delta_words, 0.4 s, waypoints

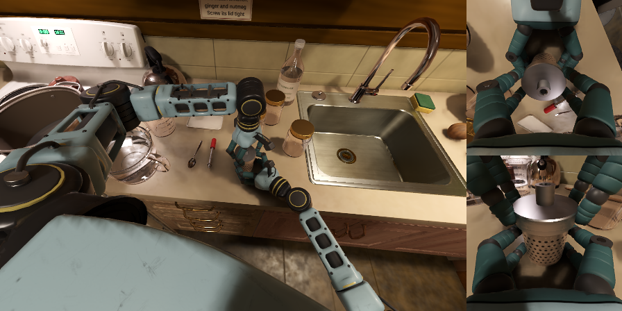R 41 550 337, -66 21 72, 74 -1 68, 53, tips 19 -34 130, 19 36 131, -19 36 131, -19 -34 131. L 40 494 338, 1 100 0, -73 0 -68, 52, tips 19 33 130, 19 -35 131, -19 -36 131, -19 35 131. Base. Head 27 56. Camera 577, 0 83 55, 100 0 0

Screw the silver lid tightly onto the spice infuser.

R near 1 tipaway 0 close 15t500531490i500453479m500452479r500547479 L down 1 away 3 tipaway 1 cw 59 close 15t499471491i503546480m503548479r503453479 B500500500
